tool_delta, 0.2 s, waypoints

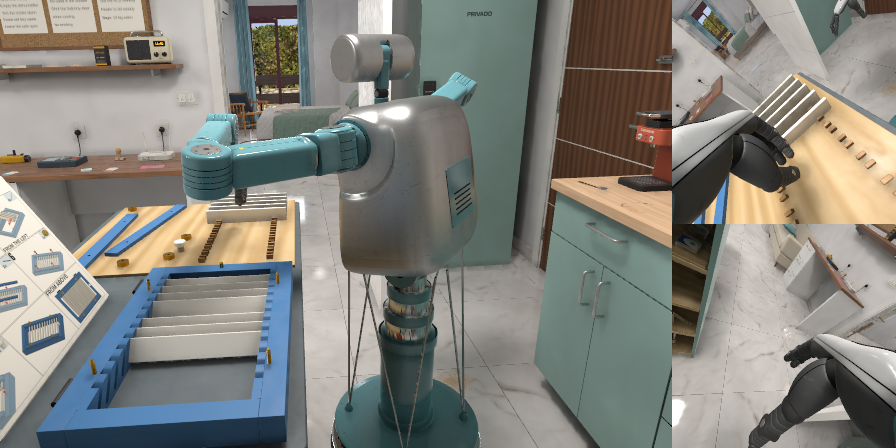R 186 545 1702, 7 100 -4, -84 8 54, 96, tips 15 -12 123, 21 106 124, 4 106 125. L -268 359 1248, 1 99 -11, 8 -11 -99, 13, tips 15 -33 124, 21 -61 125, 4 -61 125. Base. Camera 1340, -1 33 94, 100 2 0

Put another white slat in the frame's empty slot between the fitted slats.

R500500500 L501447497508499499499t500500500i500501500m500500500 B500500500
